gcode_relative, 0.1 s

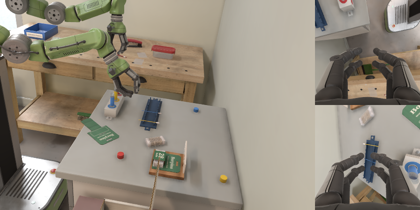R 657 -97 135, 64 -10 -76, -77 -12 -63, 14, tips 18 -15 146, 18 15 146, -18 15 146, -18 -15 147. L 496 245 176, 8 -14 -99, -97 22 -11, 25, tips 18 21 147, 18 -20 147, -18 -20 147, -18 20 147. Base. Camera 831 -1124 679, -5 87 -50, 99 13 11

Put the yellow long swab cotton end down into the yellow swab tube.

T1 G91 G1 X9.7 Y-7.5 Z-8.7 A-5.8 B2.1 C8.6 S14.0
T2 G91 G1 X0.0 Y0.0 Z0.0 A0.0 B0.0 C0.0 S25.5
